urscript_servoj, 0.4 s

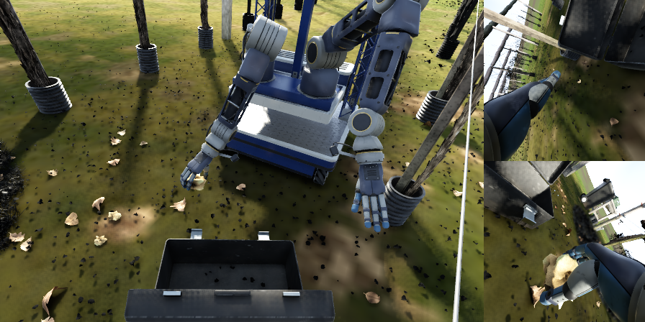R joints -28 70 -21 113 21 -35 17, 703 -120 173, 9 -16 -98, 96 -24 12, 70, tips 13 -3 104, 18 77 106, 3 81 105, -10 79 102. L joints 43 47 19 110 37 -24 -66, 699 420 336, -3 30 -95, -96 -26 -5, 24, tips 46 -87 63, 22 -121 82, 3 -127 89, -15 -121 82. Torso joints 19. Camera 1294 330 848, -72 -33 -61, -46 89 6
servoj([-0.4863, 1.2256, -0.3747, 1.9684, 0.3677, -0.6158, 0.2946]) # right
rq_move(33) # right
set_thumb([0.013, -0.003, 0.104]) # right
set_index([0.018, 0.077, 0.106]) # right
set_middle([0.003, 0.081, 0.105]) # right
set_ring([-0.010, 0.079, 0.102]) # right
servoj([0.7501, 0.8168, 0.3366, 1.9130, 0.6429, -0.4126, -1.1462]) # left
rq_move(180) # left
set_thumb([0.046, -0.087, 0.063]) # left
set_index([0.022, -0.121, 0.082]) # left
set_middle([0.003, -0.127, 0.089]) # left
set_ring([-0.015, -0.121, 0.082]) # left
set_torso([0.019])

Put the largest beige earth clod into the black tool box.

servoj([-0.5834, 1.2205, -0.3689, 1.8675, 0.2684, -0.5793, 0.1826]) # right
rq_move(80) # right
set_thumb([0.012, 0.016, 0.105]) # right
set_index([0.016, 0.066, 0.106]) # right
set_middle([0.004, 0.076, 0.105]) # right
set_ring([-0.009, 0.075, 0.102]) # right
rq_move(179) # left
set_index([0.022, -0.120, 0.081]) # left
set_middle([0.003, -0.130, 0.085]) # left
